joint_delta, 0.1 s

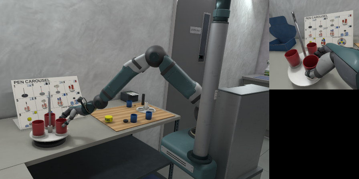R joints -42 41 99 -17 61, 557 496 108, 3 74 -68, 100 -4 -1, 50, tips 15 12 124, 21 77 125, 4 77 125. Torso joints 622. Camera -502 788 564, 80 -55 -24, -55 -83 7

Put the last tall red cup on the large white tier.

R512504493503499485t500511499i500493499m500496499
